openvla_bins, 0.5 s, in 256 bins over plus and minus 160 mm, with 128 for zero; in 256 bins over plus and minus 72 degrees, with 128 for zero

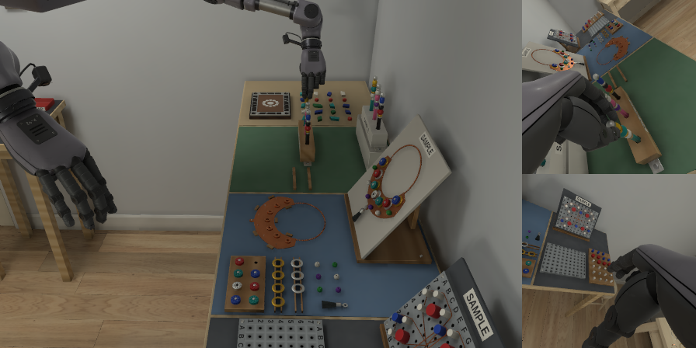R -270 35 684, 1 83 55, 87 26 -42, 96, tips 15 -12 123, 26 105 124, 5 106 125, -16 106 122, -40 102 103. L 145 -258 1509, 1 83 55, 1 -55 83, 8, tips 15 -36 124, 22 -59 125, 5 -59 126, -11 -40 62, -27 -38 56. Base. Camera 777, -1 -83 -55

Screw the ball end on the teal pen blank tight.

128 128 128 128 128 128 255 128 128 128 128 128 128 128 128 128 128 128 128 128 128 128 129 129 127 128 128 128 25 128 132 129 128 126 129 128 125 129 128 127 127 128 127 127 128 128 128
